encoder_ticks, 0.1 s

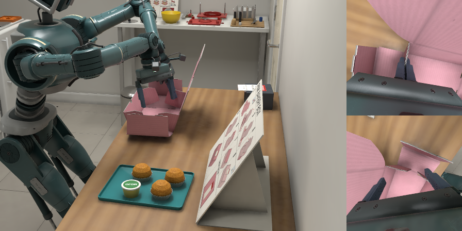R joints 105 34 -96 105 -89 91 -55, 469 -129 130, 19 -9 -98, -81 -58 -10, 105. L joints 117 30 -123 110 -97 60 -98, 490 119 62, 36 0 -93, 1 -100 0, 2. Torso joints 339. Base. Camera 762 -1705 723, -14 92 -38, 99 15 0
3243,2436,959,3242,1032,3079,1423,105,3374,2388,643,3303,947,2728,927,2,339,0,0,2048

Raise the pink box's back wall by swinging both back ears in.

3237,2437,966,3230,1062,3090,1514,105,3374,2387,642,3303,943,2729,930,0,339,0,0,2048
